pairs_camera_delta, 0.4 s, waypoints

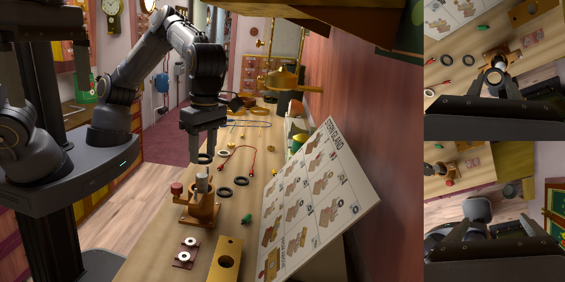R -243 -79 434, -5 92 38, -36 34 -87, 110. L -23 33 684, -5 92 38, -69 25 -68, 46. Base. Camera 453, 4 -92 -38

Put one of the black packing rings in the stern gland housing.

R: position x=+0 y=+0 z=+0 | L: position x=+0 y=+24 z=-13 rotation rx=-0.3 ry=+0.0 rz=-0.2 grip=-1 | base forward=+0 left=+0 turn_left=+0.0
